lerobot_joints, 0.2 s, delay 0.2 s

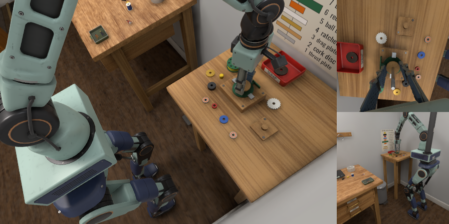R joints -2 43 -14 95 14 44 49, 553 -83 887, -1 0 -100, -93 -37 1, 43. Torso joints 380. Base. Camera 246 -355 1479, 8 48 -87, 85 -49 -19
{"j1.pos": -1.6, "j2.pos": 42.9, "j3.pos": -14.4, "j4.pos": 94.8, "j5.pos": 13.7, "j6.pos": 44.3, "j7.pos": 49.4, "grip.pos": 31, "t1.pos": 379.8, "forward.pos": 0.0, "left.pos": 0.0, "turn_left.pos": 0.0}

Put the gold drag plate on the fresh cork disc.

{"j1.pos": -1.9, "j2.pos": 42.4, "j3.pos": -14.7, "j4.pos": 95.0, "j5.pos": 13.5, "j6.pos": 44.5, "j7.pos": 49.7, "grip.pos": 38, "t1.pos": 379.8, "forward.pos": -0.1, "left.pos": -0.1, "turn_left.pos": 0.0}
